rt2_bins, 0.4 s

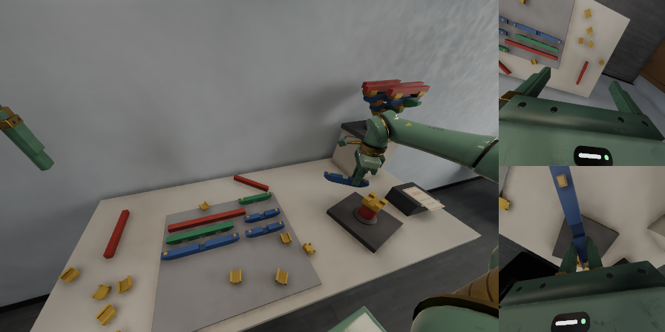R 404 -567 185, 0 -1 -100, 73 -68 0, 19. L 471 249 440, 0 0 -100, 0 100 0, 110. Base. Head -23 38. Camera 141 -34 599, 73 -31 -62, -39 -92 0

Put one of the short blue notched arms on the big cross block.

0 113 109 128 128 128 182 255 128 128 128 128 128 128 0 128 128 128 128 128
